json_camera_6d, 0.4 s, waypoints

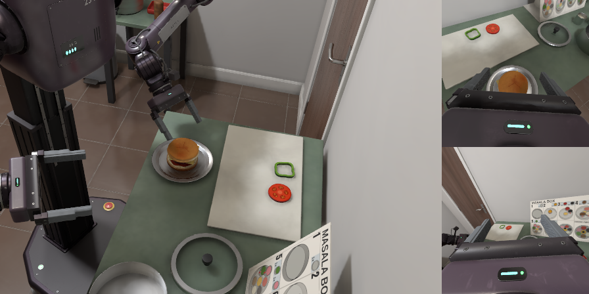R -257 65 822, 94 -9 32, 26 81 -52, 110. L -113 -59 1344, 49 87 10, -69 46 -56, 110. Base. Camera 1053, 9 -71 -70
{"right": {"position": [-0.257, 0.065, 0.822], "rotation": [0.209, -0.574, -0.792, 0.257, 0.813, -0.522], "gripper": 0.110}, "left": {"position": [-0.113, -0.059, 1.344], "rotation": [0.531, -0.203, -0.822, -0.691, 0.458, -0.560], "gripper": 0.110}, "base": [0.000, 0.000, 0.000]}

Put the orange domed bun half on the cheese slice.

{"done": true}
